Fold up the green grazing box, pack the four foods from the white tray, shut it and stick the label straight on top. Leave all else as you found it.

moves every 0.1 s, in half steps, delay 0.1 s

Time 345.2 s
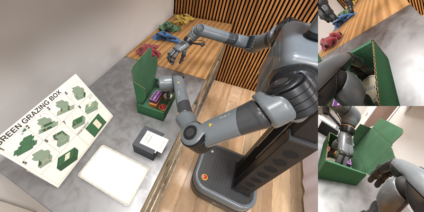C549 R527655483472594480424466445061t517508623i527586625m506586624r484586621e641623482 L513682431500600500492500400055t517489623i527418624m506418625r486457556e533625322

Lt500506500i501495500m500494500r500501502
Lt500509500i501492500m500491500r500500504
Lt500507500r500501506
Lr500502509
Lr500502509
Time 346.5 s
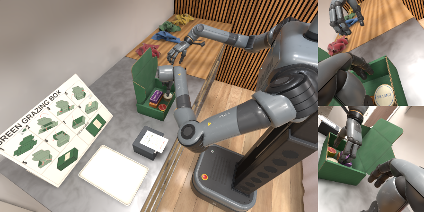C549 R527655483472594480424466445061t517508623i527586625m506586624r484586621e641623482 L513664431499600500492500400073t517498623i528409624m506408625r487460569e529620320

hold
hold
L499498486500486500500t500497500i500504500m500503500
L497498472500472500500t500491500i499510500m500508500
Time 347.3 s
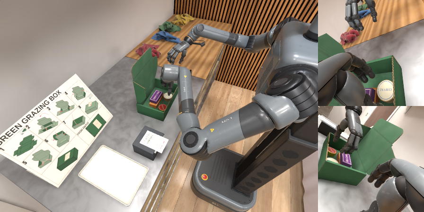C549 R527655483472594480424466445061t517508623i527586625m506586624r484586621e641623482 L513661424500600500519500402047t517485624i526423624m506421625r487460567e532622311

L496498468500466500500t500492500i500504500m500506500
L498500468498466500500t500498500i500503500m500504500
L498500468498464500500t500497500
L496498468498464502500i500501500m500503499r500500499
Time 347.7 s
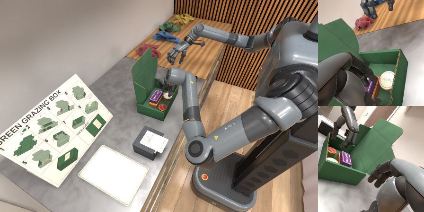C549 R527655483472594480424466445061t517508623i527586625m506586624r484586621e641623482 L512661418500600500541500409032t517477624i526429624m506429625r487460567e536625307

L496498468500466502500t500499500i500501500m500501500r500499500
L498500468500466500500t500498499i500501500m500502499
L498500468498466500500t500499500m500499500
R494500501 L498498468498464500500
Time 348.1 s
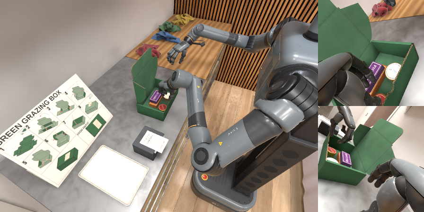C549 R527655483472594480424466445061t517508623i527586625m506586624r484586621e641623482 L511661410500600500566500425028t517475623i526431624m506432624r487459567e542629303

R466500504500496500500 L498498468500464500500r500501500
R434498508500494500500 L496500468500466500500
R417498511500492500500 L494500469498466500500
R421498511500492500500 L497502470498468500500
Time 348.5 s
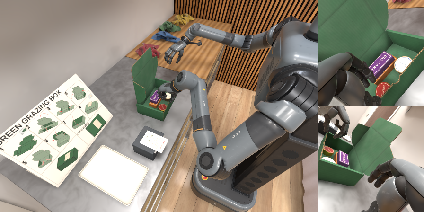C549 R520655484473594479425466443061t517508623i527586625m506586624r484586621e633622482 L511660404500600501581500442028t517475624i526431624m506431624r487460567e545632302

R452498505 L499500482500480500500
R486498501502500502500
R502498502
L502498500498500500500t500501500
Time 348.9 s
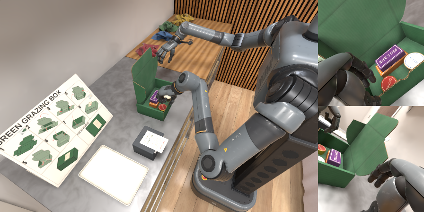C549 R509655485473594478427466441061t517508623i527586625m506586624r484586621e620620481 L510660400500600500589500455028t517475624i526431624m506431624r487460567e548633301

L500500500
hold
hold
hold
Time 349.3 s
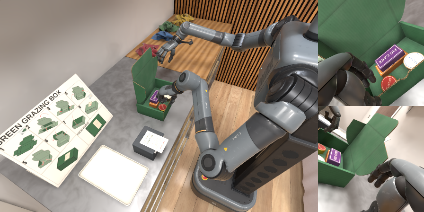C549 R509655485473594479427466441061t517508623i527586625m506586624r484586621e620620481 L510660400500600500589500455028t517476624i526431624m506431624r487460567e547633302

hold
R500498498 L502498500
hold
L500500500
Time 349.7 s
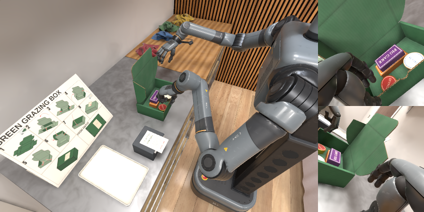C549 R509654485473594479427466441061t517508623i527586625m506586624r484586621e620620482 L510660400500600500589500455029t517476624i526431624m506431624r487460567e547633302

hold
hold
L502524500t500495500i500504500m500505500
L504550499e510504488
L504564497500502500500t500495500i500504500
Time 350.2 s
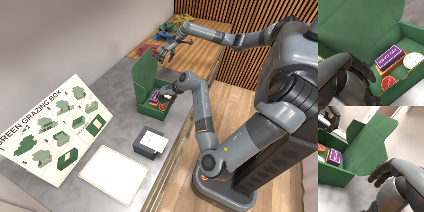C549 R509654485473594479427466441061t517508623i527586625m506586624r484586621e620620482 L510662400500600500589500455027t517475624i525432624m506431624r487460567e548634301

L502556498t500496500i500504500m500505500
L502536498t500496500i500504500m500505500
L502512500t500496500i500504500m500505500
Lt500496500i500504500m500505500
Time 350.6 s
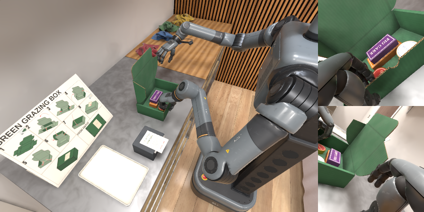C549 R509654485473594479427466441061t517508623i527586625m506586624r484586621e620620482 L511673400500600500589500454015t517469624i525437624m506438624r487460567e550635300

R494500503 Lt500496500i500504500m500505500
R461502509500496500500 Lt500495500i500505500m500505500
R428504509500490498500 Lt500495500i500505500m500505500
R434502482500480498500 L498506500t500495500i500505500m500505500
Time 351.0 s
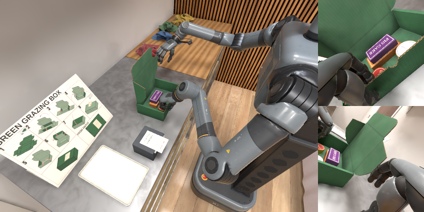C549 R506655486473594479428466440061t517508623i527586625m506586624r484586621e616619481 L511673400500600500589500454005t517464624i524442625m506444625r487460567e550635300

R465500456500474500500 L498512498t500495500i500499500m500499500
R508498454 L500512498t501488496i500505498m500504498r500500499
R542498464500502500500 L502510500t503477489i499510495m500509494r500500497
R555500469500514500500 Lt504469484i499516493m500515492
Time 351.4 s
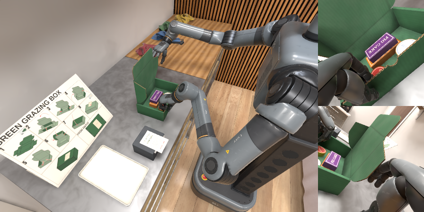C549 R498655480477594475437466430061t517508623i527586625m506586624r484586621e603615477 L511675400500600500589500454000t517461624i524445624m506446625r487460567e551635300

R553500466500518500500 Lt504471485r500500497
R545500457500520500500 L500504500r500500497
R539502448500520500500i500501500e578522502 Lr500500497
R524502441500522500500 Lt505470485i499513494r500500497
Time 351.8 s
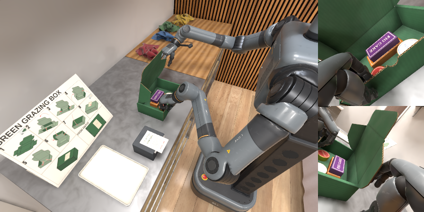C549 R510655471474594479427466441061t517508623i527584625m506586624r484586621e626624480 L511675400500600500589500454000t516461623i524447624m506447624r487460562e551635299

R509502439498526500500
R496502446498530500500i500503500 Li499512495m500514492r500500497
R490504457500534500500
R489504461500536500500
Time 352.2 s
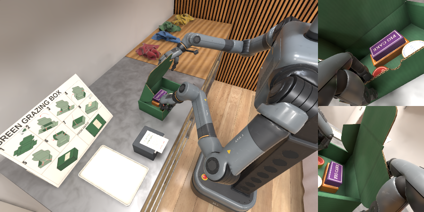C549 R512654460470594485416466457062t517508623i527587625m506586624r484586621e634629476 L511675400500600500589500454000t515461623i524448623m506447624r487460559e551635299

R488502466500536500500 Lt507469485i499511495r500499499
R484502470500538500500
R480504471502538500500i500499500
R476506472502538500500 Lr500499499
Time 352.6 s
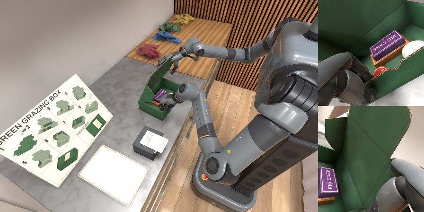C549 R509654454467594492408466482062t517508623i527587625m506586624r484586621e633638466 L511675400500600500589500454000t516461623i524448624m506447624r487459558e551635299

R475506474502540500500
R473504475502540500500
R471504475502540500500 Lr500499499
R467504476504538499500
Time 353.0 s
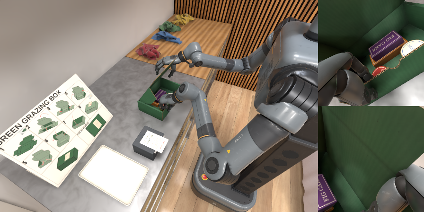C549 R505654449466594500406466506062t517508623i527586625m506586624r484586621e629644454 L511675400499600500589500454000t516460623i524447624m506447624r487458557e551635299

R463504478504536499500e451510444
R455504486506530497500e445498465 Lt507471485i499514493
R450504493506520497500
R462506495506512499500
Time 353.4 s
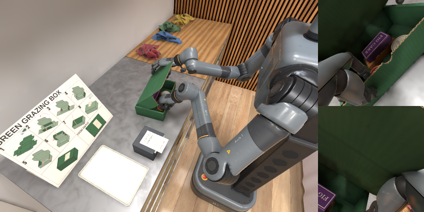C549 R498654447467594507410466529062t517508623i527586625m506586624r484586621e620646444 L510674399499600500589501455000t517459623i524445624m506448624r486458556e551635299

R487506494508504499500 Lt505472486i499518493
R516506499508488499500
R537506503508472499500
R546504508508464499500
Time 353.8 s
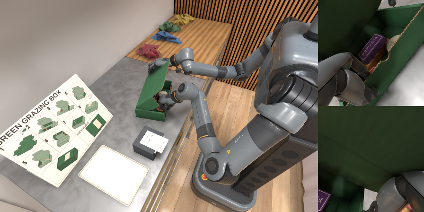C549 R497654448466594506410466526062t517508623i527586625m506586624r484587621e621646447 L510674399499600500589501455000t518460623i524445625m506448624r486458556e551635299

R547504510506462499500
R537502515504462499500
R528500521504464499500 Li499514493m500512493
R519500527502462500500
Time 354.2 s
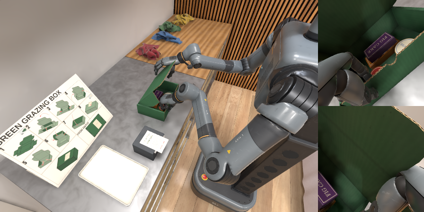C549 R505655449465594499406465502062t517508623i527586625m506586624r484587621e629643457 L511675400500600500589500454000t517461623i524447624m506448624r486458556e551635299

R514502530500462498500
R511502537500462498500
R513502536500462500500i500496500
R519502539500462500500
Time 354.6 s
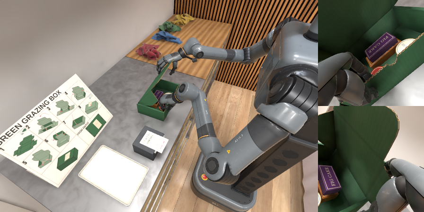C549 R509655455467594491409466475063t517508623i527589624m506586624r484587621e633634472 L511675400500600500589500454000t517460623i524447624m506448624r486458556e551635300

R527498538500464498500i499495500
R536482530501476496500i499494501
R539462515502492491500
R529444495504512489500i500495500
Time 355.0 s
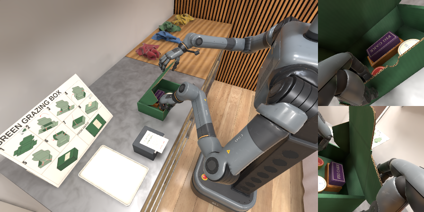C549 R514653462470594484418466454062t517508623i527587625m506586624r484587621e636623482 L511675400500600500589500454000t517460623i524447624m506447624r486458556e551635300

R516432475504528487500i500496500
R508426464504534489500i500498500
R499426464502536491500
R489424461501538494500i500501500
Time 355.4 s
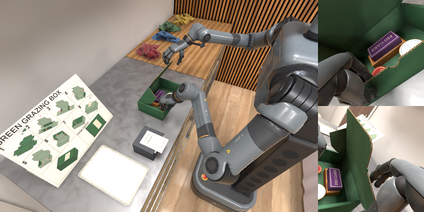C549 R519639458476597491409475468060t517508623i527583625m506586624r484587621e638620484 L511675400500600500589500454000t517460623i524447624m506447624r486458556e551635300

R476420460502538498500
R461420456502538502500i500502500
R453418454501538504500i500502500
R449418453499538506500
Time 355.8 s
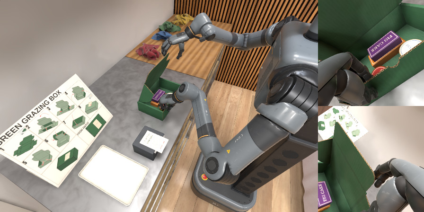C549 R514620449477597500403477498061t517508623i527584625m506586624r484587621e619619482 L511675400500600500589500454000t517460623i524447624m506447624r486458556e551635300

R451424456499536506500
R469454473501522504500
R488484490 Lt506470485i499513494m500515492
hold
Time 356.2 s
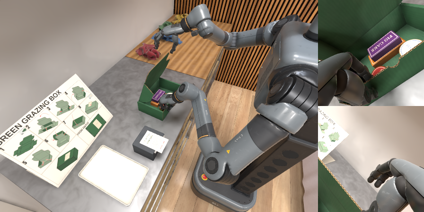C549 R505608442474596505405474517061t517508623i527585625m506586624r484587621e605616478 L511675400500600500589500454000t517460623i524447624m506447624r486458556e551635300

hold
hold
hold
R498502500
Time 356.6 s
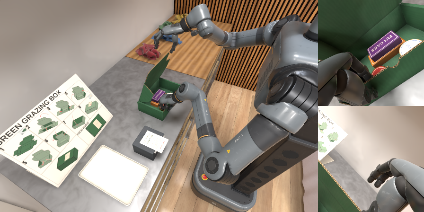C549 R506608442474596505405473517061t517508623i527585625m506586624r484587621e605616478 L511675400500600500589500454000t517460623i524447624m506447624r486458556e551635300

R496502501
hold
hold
hold
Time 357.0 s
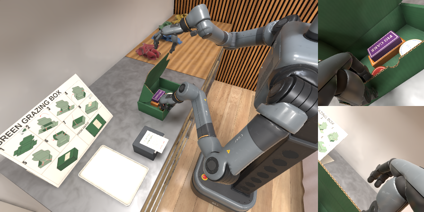C549 R505608442474596505405473517061t517508623i527585625m506586624r484587621e605616478 L511675400500600500589500454000t517460623i524447624m506447624r486458556e551635300

R462480493500514502500
R423460490501528504500
R397462495501530504500
R399480504501526504500
